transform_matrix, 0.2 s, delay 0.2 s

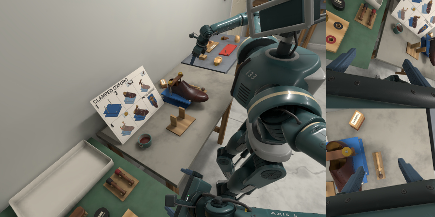R 360 -463 1085, 30 -23 -93, -35 -93 12, 79. L 332 413 1077, 56 -48 -68, -29 -88 38, 110. Base. Camera 272 640 1634, 23 -71 -66, -97 -23 -9
right matrix: 0.888 -0.349 0.300 0.360 -0.288 -0.930 -0.229 -0.463 0.359 0.117 -0.926 1.085; gripper: 0.079
left matrix: 0.780 -0.289 0.555 0.332 0.015 -0.878 -0.478 0.413 0.626 0.381 -0.680 1.077; gripper: 0.110
base: 0.000 0.000 0.000

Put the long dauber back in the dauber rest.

right matrix: 0.871 -0.355 0.340 0.360 -0.275 -0.925 -0.262 -0.464 0.408 0.135 -0.903 1.094
left matrix: 0.780 -0.289 0.555 0.332 0.015 -0.878 -0.478 0.412 0.626 0.381 -0.681 1.077
